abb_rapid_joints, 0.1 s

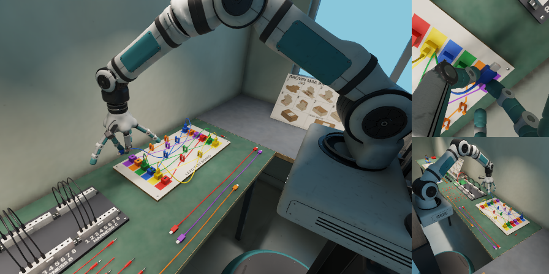R joints -13 53 74 0 52 33, 698 150 914, 0 0 -100, 94 -35 0, 42, tips 0 -14 146, 110 -36 130, 7 14 148, -34 47 147, -112 -36 129. Torso joints 735. Base. Camera 162 532 1367, 41 -74 -54, -85 -52 7
MoveAbsJ [-13.2,53.5,73.8,0.0,52.4,33.5], vmax, fine, tool0;
g_MoveTo 42.1;
Set_thumb [0.0,-13.7,146.5];
Set_index [110.1,-35.6,130.3];
Set_middle [7.5,14.0,148.4];
Set_ring [-33.8,46.6,146.8];
Set_little [-111.7,-36.2,129.3];
Set_torso [735.2];
Set_base [0.0,0.0,0.0];

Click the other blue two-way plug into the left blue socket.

MoveAbsJ [-11.0,57.5,67.5,-0.1,54.7,32.8], vmax, fine, tool0;
g_MoveTo 27.1;
Set_thumb [0.0,-11.0,145.2];
Set_index [111.4,-35.8,129.2];
Set_middle [5.9,10.2,146.6];
Set_ring [-34.0,46.7,146.9];
Set_little [-111.6,-36.1,129.4];
